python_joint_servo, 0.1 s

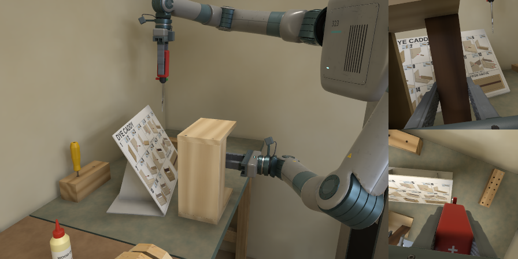R joints 103 62 -94 93 94 -96 52, 612 -467 408, 3 -3 -100, -36 -93 1, 42. L joints 34 12 -104 100 -63 -69 -80, 479 -163 135, 85 -52 -1, -52 -85 0, 50. Torso joints 862. Base. Camera 733 763 538, -19 -93 -30, -98 20 0
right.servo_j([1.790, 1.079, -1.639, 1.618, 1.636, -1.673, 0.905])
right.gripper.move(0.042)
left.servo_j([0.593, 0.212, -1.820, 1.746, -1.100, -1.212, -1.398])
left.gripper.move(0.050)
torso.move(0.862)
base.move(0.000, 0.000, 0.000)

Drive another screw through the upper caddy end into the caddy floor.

right.servo_j([1.812, 0.999, -1.606, 1.740, 1.698, -1.707, 1.071])
right.gripper.move(0.032)
left.servo_j([0.594, 0.213, -1.820, 1.748, -1.100, -1.211, -1.396])
left.gripper.move(0.039)
